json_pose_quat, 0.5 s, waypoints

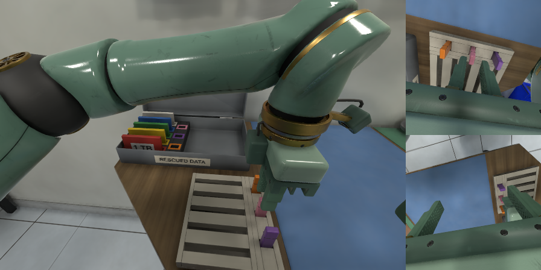R 377 -165 231, 0 0 -100, 0 100 0, 110. L 498 -76 83, 0 0 -100, -100 -1 0, 24. Base. Head 6 34. Camera 317 9 315, 82 8 -56, 10 -100 0
{"right": {"position": [0.377, -0.165, 0.231], "rotation": [0.001, 0.000, -1.000, 0.000], "gripper": 0.110}, "left": {"position": [0.498, -0.076, 0.083], "rotation": [0.001, -0.710, 0.705, 0.000], "gripper": 0.024}, "base": [0.000, 0.000, 0.000], "head": [0.099, 0.599]}

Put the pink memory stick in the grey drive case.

{"left": {"position": [0.499, -0.078, 0.053], "rotation": [0.000, -0.713, 0.702, 0.001]}, "head": [0.102, 0.599]}
